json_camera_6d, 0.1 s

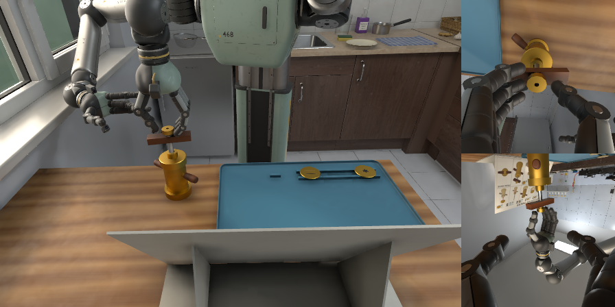R -305 -104 786, 76 33 -55, 64 -43 63, 80, tips 0 -50 145, 23 102 129, 0 48 147, -23 102 129. L -147 -64 663, 2 83 56, -100 6 -4, 35, tips 0 27 145, 23 -25 147, 0 -25 146, -23 -25 146. Base. Camera 505, -3 -84 -55
{"right": {"position": [-0.305, -0.104, 0.786], "rotation": [0.028, 0.837, 0.546, 0.644, -0.433, 0.631], "gripper": 0.080, "thumb": [0.000, -0.050, 0.145], "index": [0.023, 0.102, 0.129], "middle": [0.000, 0.048, 0.147], "ring": [-0.023, 0.102, 0.129]}, "left": {"position": [-0.147, -0.064, 0.663], "rotation": [0.068, 0.561, -0.825, -0.997, 0.058, -0.043], "gripper": 0.035, "thumb": [0.000, 0.027, 0.145], "index": [0.023, -0.025, 0.147], "middle": [0.000, -0.025, 0.146], "ring": [-0.023, -0.025, 0.146]}, "base": [0.000, 0.000, 0.000]}

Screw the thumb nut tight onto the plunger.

{"right": {"position": [-0.305, -0.104, 0.786], "rotation": [0.028, 0.837, 0.546, 0.644, -0.433, 0.631], "gripper": 0.080, "thumb": [0.000, -0.050, 0.145], "index": [0.023, 0.102, 0.129], "middle": [0.000, 0.048, 0.147], "ring": [-0.023, 0.102, 0.129]}, "left": {"position": [-0.147, -0.063, 0.662], "rotation": [0.513, 0.473, -0.716, -0.858, 0.307, -0.412], "gripper": 0.035, "thumb": [0.000, 0.027, 0.145], "index": [0.023, -0.025, 0.147], "middle": [0.000, -0.025, 0.146], "ring": [-0.023, -0.025, 0.147]}, "base": [0.000, 0.000, 0.000]}
